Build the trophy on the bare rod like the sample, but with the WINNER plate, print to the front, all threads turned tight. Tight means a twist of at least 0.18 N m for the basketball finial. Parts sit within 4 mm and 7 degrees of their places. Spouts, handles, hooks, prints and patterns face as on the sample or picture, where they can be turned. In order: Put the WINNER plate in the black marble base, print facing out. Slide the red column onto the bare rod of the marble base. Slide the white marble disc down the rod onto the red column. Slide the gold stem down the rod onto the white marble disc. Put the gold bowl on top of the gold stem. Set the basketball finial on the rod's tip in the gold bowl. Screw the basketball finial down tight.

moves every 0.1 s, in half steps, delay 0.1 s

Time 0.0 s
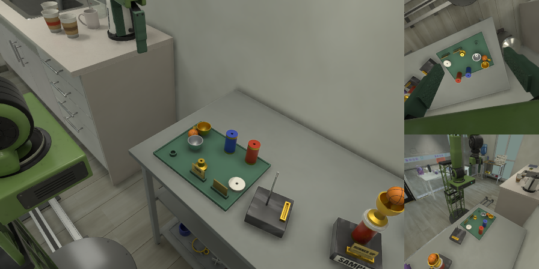C543 R455572408500600500440500580104e396419365

hold
B500503497
B500510488
B500521475
B499532463
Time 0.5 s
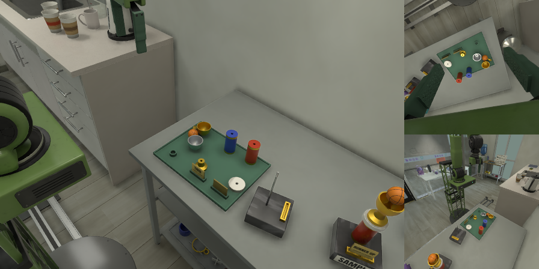C543 R454572408500600500443500582104e393419367

B497541453
B496549444
B494555436
B489560431
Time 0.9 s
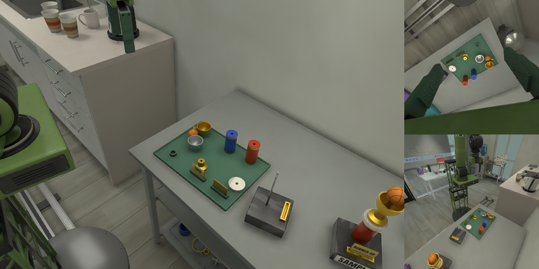C543 R448572409500600500457500590104e381419379

B485562428
B483563426
B480560427
B476556431
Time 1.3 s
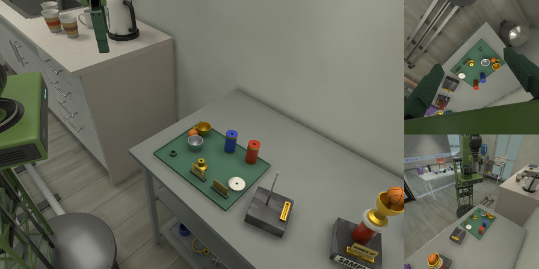C543 R434572409499600500479500598104e363419394

B475550436
B477543443
B479535452
B482526462
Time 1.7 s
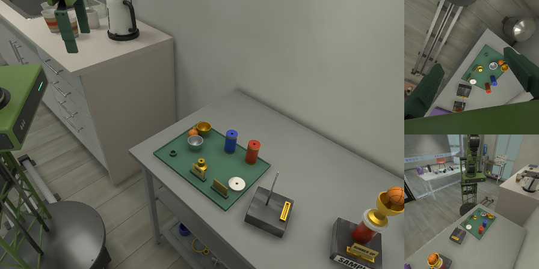C543 R421572407500600500497500600104e347419405

B487518473
B493509485
hold
hold
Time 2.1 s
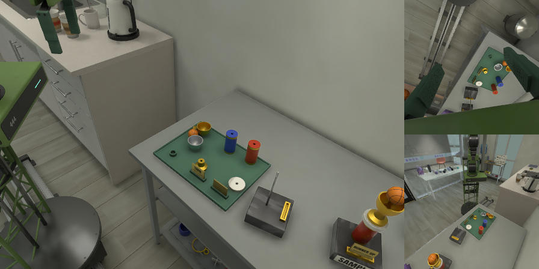C543 R416572406500600500502500600104e343419408

hold
hold
hold
hold
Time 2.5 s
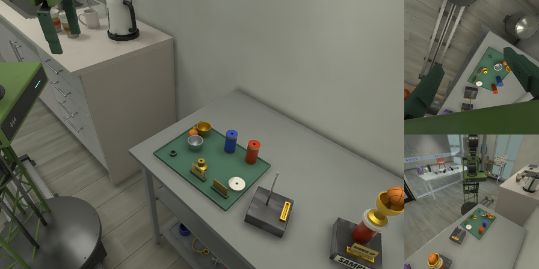C543 R417572406500600500502500600104e343419408

R510510497497494500500
R521522493496486502494
R535534492495478503500
R540540488492472504490
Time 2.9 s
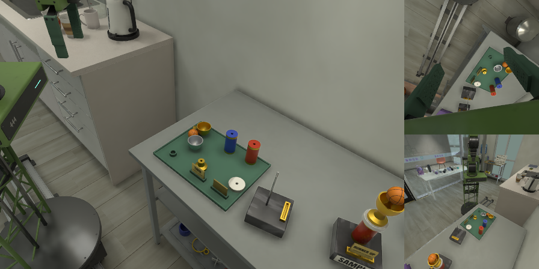C543 R421576405498600497492503600098e353420408

R544546486490468503500
R550550486490466503495
R550550486489466504500
R550550486489466504496
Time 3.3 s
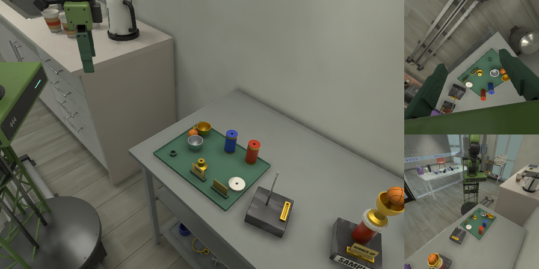C543 R431587402497599489467510594089e375424408

R550550486490466503500
R552550485490466503495
R551548487489466504500
R550548486489466504496
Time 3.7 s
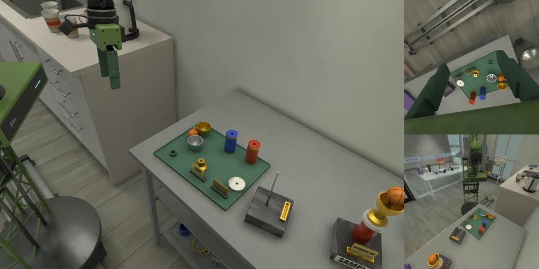C543 R443598399498598481443515581080e396431410

R550550486490466503500
R552550485490466503495
R551548487489466504500
R551548487489466504496
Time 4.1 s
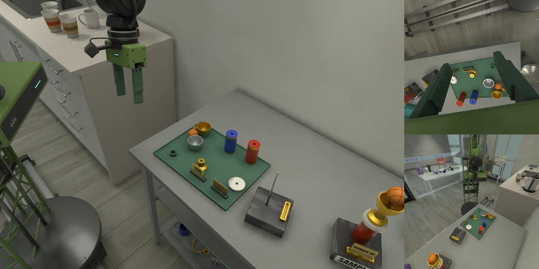C543 R454609395501596473423518561070e415440411

R551548487490466503500
R552548485490466503496
R551548487490466503500
R553548488490466503495
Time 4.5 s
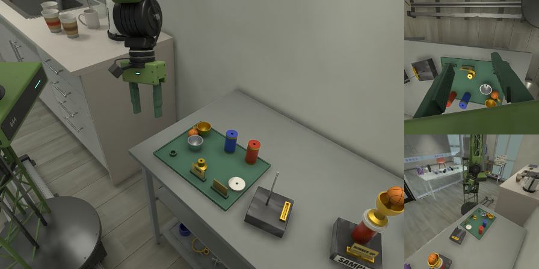C543 R466621392506594467409519538062e431449412

R554548487489466504500
R554548487489466504496
R553548488490466503500
R553548488490466503495
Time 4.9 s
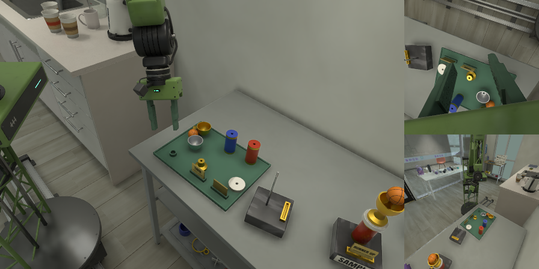C543 R478632390513592462402518511053e445460413

R553548488490466503500
R554548489490466503496
R553548488490466503500
R553550488489466504495
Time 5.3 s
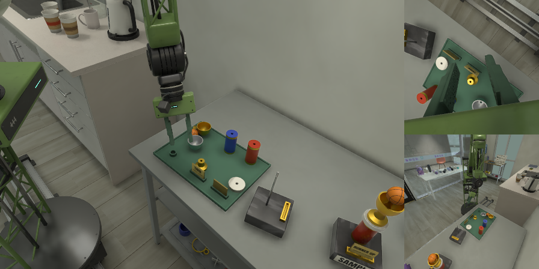C543 R489643387521589460403515484044e458472412

R554550489489466504500
R554548489490466503496
R553548488490466503500
R551548490490466503496
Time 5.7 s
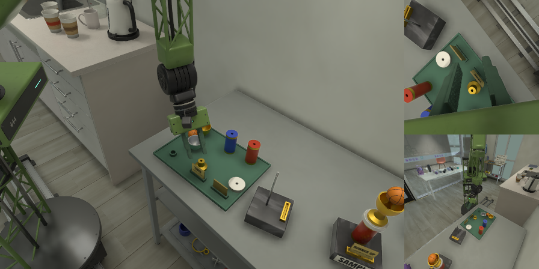C543 R501654385528587459410510458035e468484410

R554548489490466503500
R551548490490466503496
R550546491490468503500
R546542493490472503500
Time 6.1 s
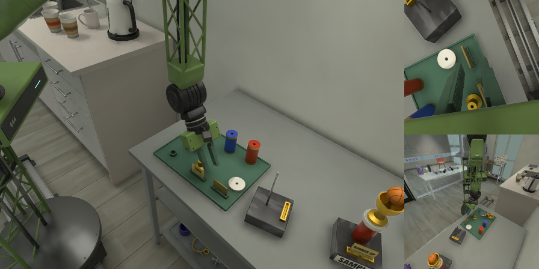C543 R513665383536585461424503436026e477496407

R535532494493478502500
R524522496496484502500
R512510497498492499500
R503504500500498500497
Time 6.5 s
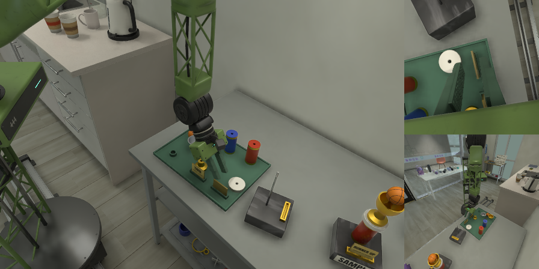C543 R519670382540584463432500426026e481502406

hold
hold
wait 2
R500518497
R501538496
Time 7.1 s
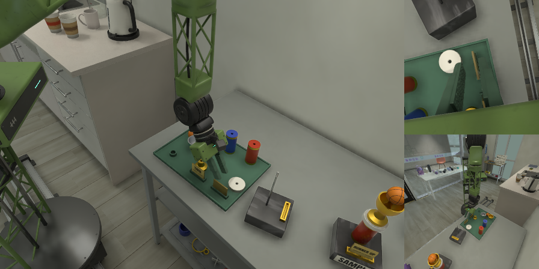C543 R519670382540584463432500426023e481503406

R505552494
R506552492
R506546492
R507534495
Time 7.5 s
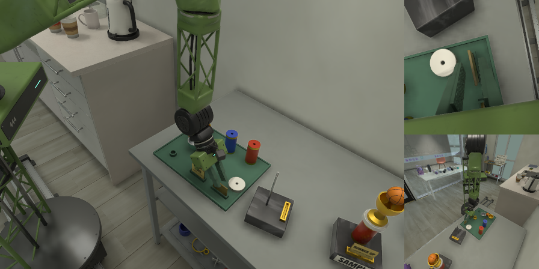C543 R520681380540584463432500426023e487514404

R502516497
R500504500
hold
R500500500500500500477
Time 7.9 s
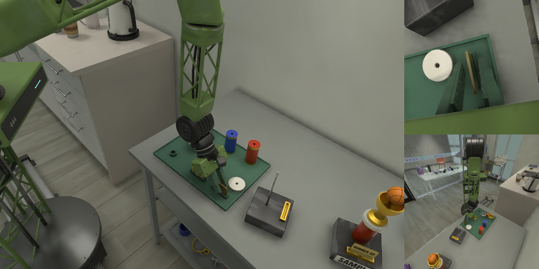C543 R521685380540584463432500426023e488516404

R500500500
hold
hold
hold
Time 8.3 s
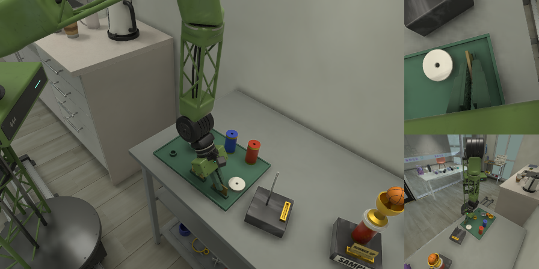C543 R521685380540584463432500427003e488516404

hold
hold
hold
R500478500
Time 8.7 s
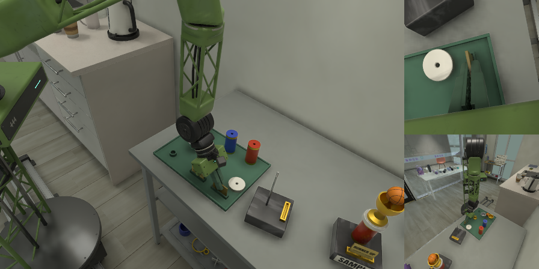C543 R521685380540584463432500427003e488516404

R500454500
R502430497500506500500
R508416493500514500500
R509408492500522500500
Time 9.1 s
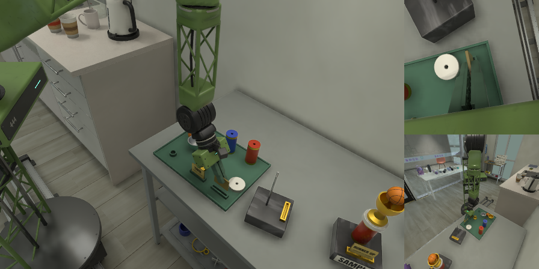C543 R521670379538584461429500430003e481503404

R511406489500526500500
R514412488500526500500
R514418488500526500500
R517422485500526500500
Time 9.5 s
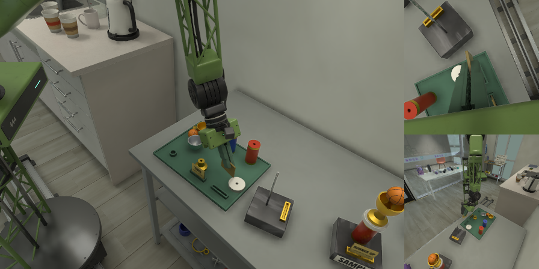C543 R524651377530584454416500445003e471487406

R524428483500528500500
R529434480500528500500
R541444474499530502500
R554452467497532500500
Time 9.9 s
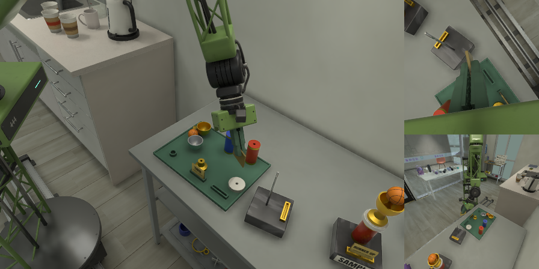C543 R531635372519584449406500465003e465480406

R569466461498534499500
R580480456500534500500
R586496453500534500500
R586518453498536499500
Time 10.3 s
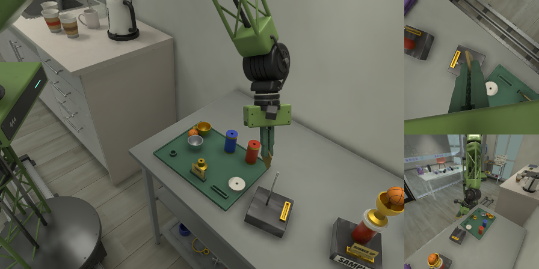C543 R548631363505584446400499491003e472489401

R580536456498536499500
R568556462498536499500
R552574470498536499500
R540588478498536499500
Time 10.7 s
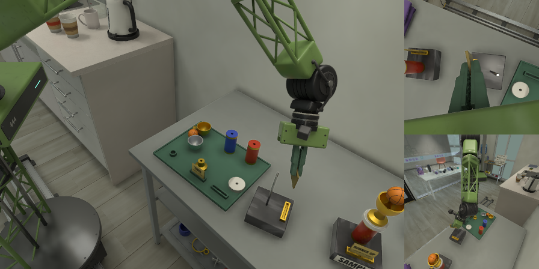C543 R564642355489584446402500519003e485511396

R531594484500532500500
R521596489500528500500
R515584491498526499500
R509562495500520497500
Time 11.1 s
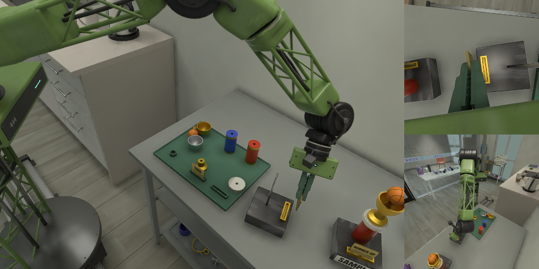C543 R569663352477583450409500542003e496536392

R505538497501510498500
R501516498500504500500
hold
hold
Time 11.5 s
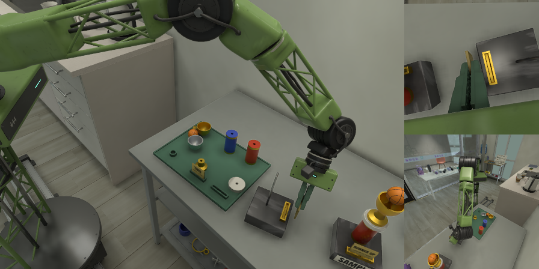C543 R570668352475584451411500546003e497541392

hold
R484502508
R470506515
R469510516
R479518514
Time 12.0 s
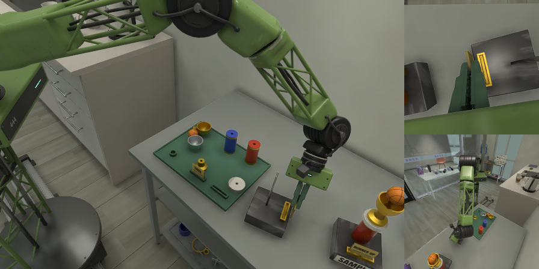C543 R565669354475584451411500546003e496538393

R488522509
R498520503
R500518500
R500514500
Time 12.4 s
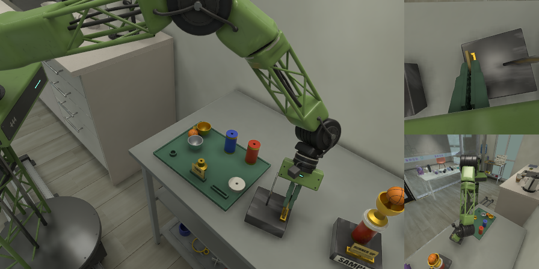C543 R563673355474583451411500546003e497540393

R500510500
hold
hold
R500500500500500500515
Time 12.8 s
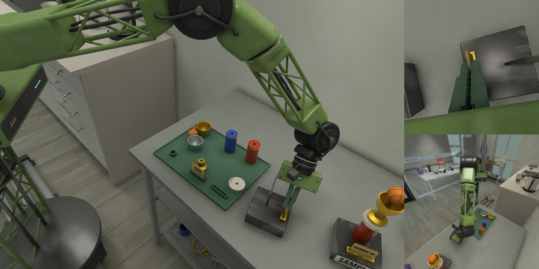C543 R563675355475584451411500546003e497541393

hold
hold
hold
hold
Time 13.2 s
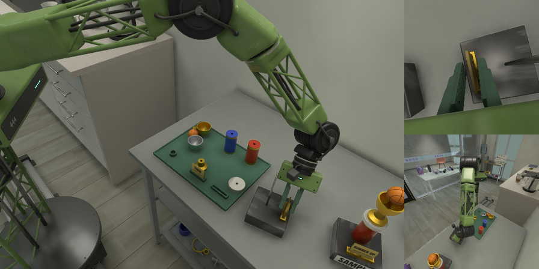C543 R563675355475584451411500546021e497541393

hold
R503482505
R506462515500498500500
R508444532500494500503
R505440545500488500508
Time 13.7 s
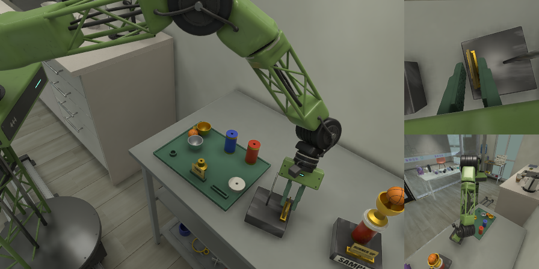C543 R564669357475584451411500545022e496535396

R494454559500478500500
R485474567499468502505
R483488570497464500500
R481494569498464499506
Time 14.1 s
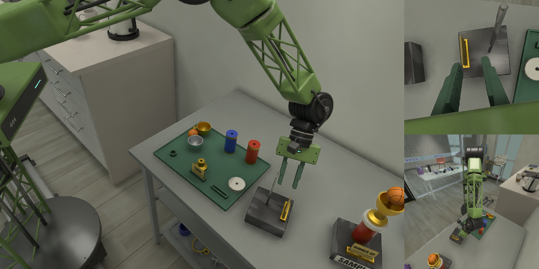C543 R562661371485583446404500527034e492523408

R479492568500466500500
R480494571499466502505
R481494572499464502500
R480494571500464500506
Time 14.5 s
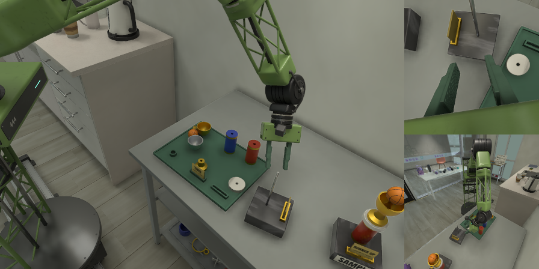C543 R558659386500582443400500500046e487514419

R481494569498466499500
R483494570498466499505
R483496573500464500500
R480494571500466500505
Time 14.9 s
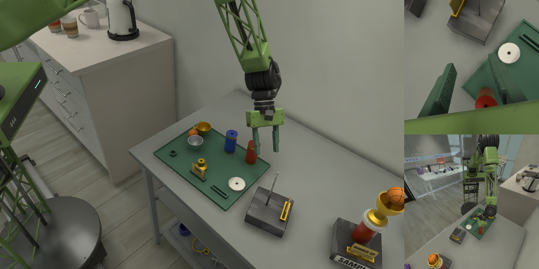C543 R554658402516582445404501472057e482507430

R479494568499468502500
R483496563499470502500
R488496547500476500500
R492498532500484500500
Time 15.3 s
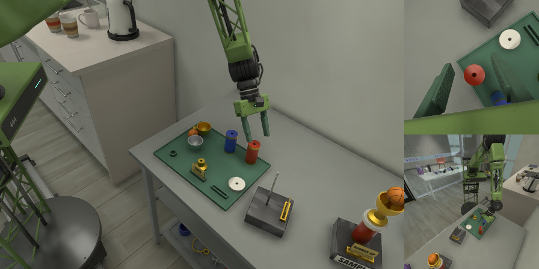C543 R549657417529581450413500450062e478503438

R495500516500492500500
R499500504500498500503
R500500500
hold
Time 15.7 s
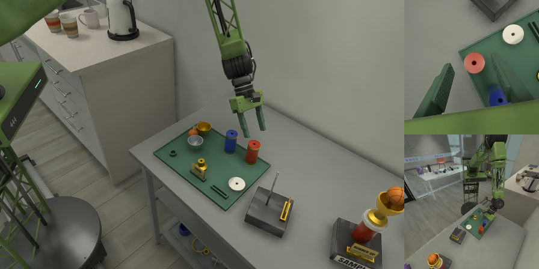C543 R549657420532581451416500445065e477502440

hold
hold
R504520495
R506544489
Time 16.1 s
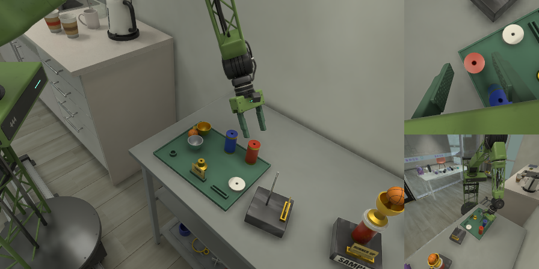C543 R549658420531581451416500445065e478504440

R508562486
R508564486
R507554488
R505538491
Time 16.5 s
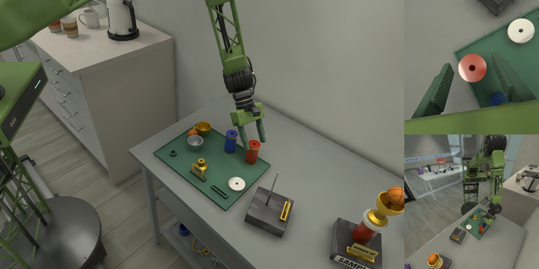C543 R551672417531582451416499446065e484514438

R502518497
hold
hold
R500500500500500500468
R500500500
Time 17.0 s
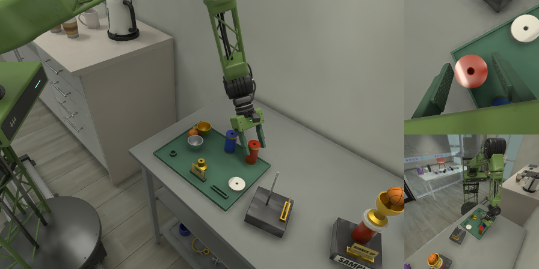C543 R551674416531581451416500446065e486516438

hold
hold
hold
hold
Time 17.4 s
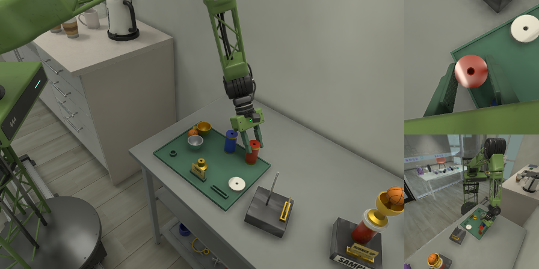C543 R551674416531581451416500446043e486516438

hold
hold
R500480500
R500458497
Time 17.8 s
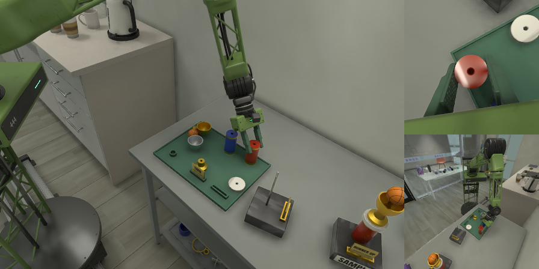C543 R551674416531581451416500446043e485515438

R497438485501496498500
R496428469500492500500
R493426448500488500500
R491428434500486500500
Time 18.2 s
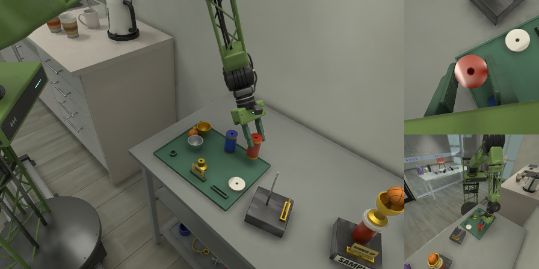C543 R550659411534581453419500442043e479502431

R490430429500484500500
R490430429500484500500
R490430429500484500500
R490430429500482500500
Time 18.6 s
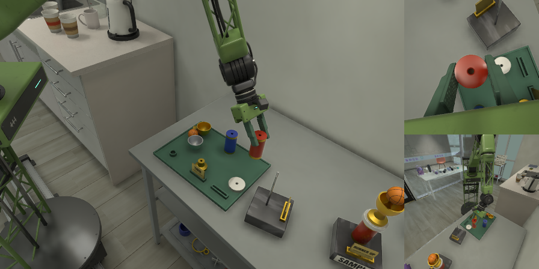C543 R548644396539581458426500432043e470487417

R490430429500482500500
R490432429500484500500
R492436433500486500500
R492440440500486500500
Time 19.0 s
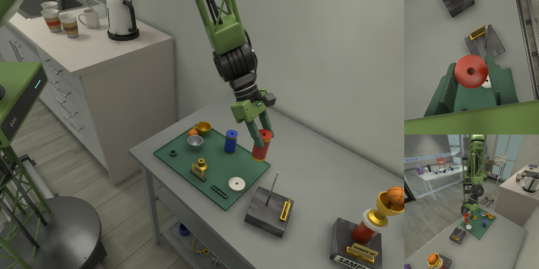C543 R546628380545581463436500423043e460475403

R492454453500488500500
R495468468500492500500
R500486484
R501494496
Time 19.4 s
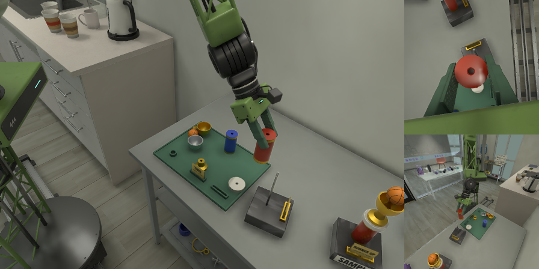C543 R545619370547582467442500418043e454469397

hold
hold
R516502490
R533504478
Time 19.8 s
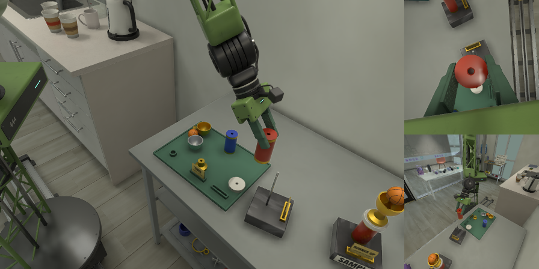C543 R545619370547582467442500418043e455470396

R543508468
R546508468
R533516478
R516522490
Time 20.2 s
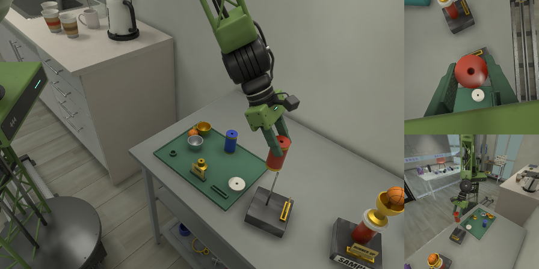C543 R555621363547582467442500418043e460475392

R505522497
R501524498
R500532500
R500542500
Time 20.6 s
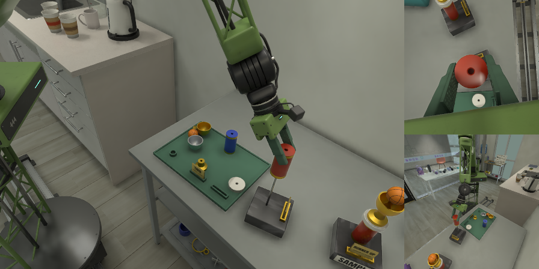C543 R556627363547582467442500418043e463479392

R500556500
R500566500
R500570500
R500572500
